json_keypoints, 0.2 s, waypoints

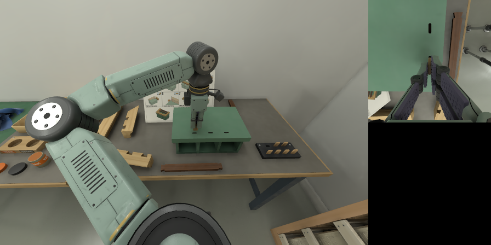R 603 -85 993, 1 -1 -100, -100 6 -1, 5. Base. Camera 239 -7 1350, 72 -6 -69, -8 -100 0
{"arm": {"points": [602.5, -84.3, 1113.4, 615.9, -85.9, 993.5, 591.1, -84.3, 993.3]}, "base": [0.0, 0.0, 0.000]}

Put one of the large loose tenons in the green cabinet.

{"arm": {"points": [603.3, -82.8, 1105.6, 614.0, -83.9, 985.7, 593.8, -82.6, 985.6]}, "base": [0.3, -0.1, 0.000]}
